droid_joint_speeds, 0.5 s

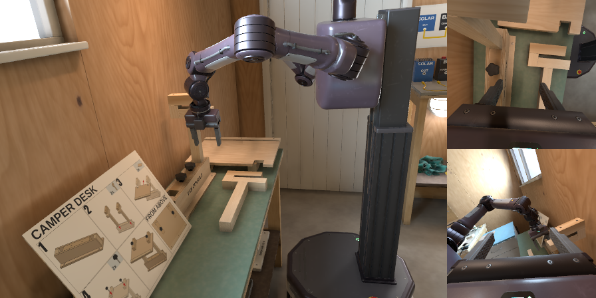R joints 22 52 7 129 -56 29 -85, 419 -93 492, 20 98 -7, 93 -21 -29, 110. L joints 112 40 -119 96 -63 23 -126, 516 161 211, -1 -22 -98, -100 6 0, 72. Torso joints 678. Base. Camera 206 1199 609, 22 -90 -37, -98 -20 -9

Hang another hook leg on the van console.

[0.01, 0.00, 0.00, 0.00, 0.00, 0.00, 0.00, 0.00, 0.02, -0.36, -0.06, 0.45, -0.32, -0.43, 0.62, 0.34, -0.001, 0.000, 0.000, 0.000]
